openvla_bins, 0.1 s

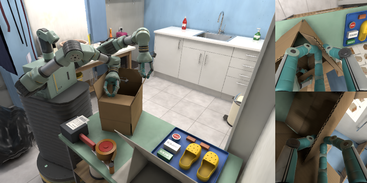R -151 24 1032, 0 89 -46, -12 -45 -88, 13, tips 0 -16 147, 9 10 146, -8 11 145. L 50 -94 1092, 9 94 33, 95 2 -32, 6, tips 0 11 148, 11 -9 142, -1 -8 144. Base. Camera 1544, 1 -87 -50

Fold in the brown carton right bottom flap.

129 129 129 133 128 128 96 128 122 128 137 132 128 120 133 128 128 128 128 128 128 128 0 128 128 128 128 128 128 128 128 128 128 128 128
